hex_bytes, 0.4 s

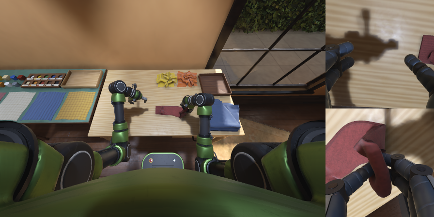R 169 708 364, 1 100 5, 78 2 -62, 0, tips 0 -11 146, 12 6 147, -12 6 147. L -178 693 426, 0 98 20, 100 0 0, 71, tips 0 44 146, 12 -44 147, -12 -44 147. Base. Head 0 62. Camera 1625, 0 88 47, 100 0 0

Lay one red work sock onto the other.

801606805753887541FFF8008008008008008008008008008008008008008008006E2800800800800800800800800800800800800800800
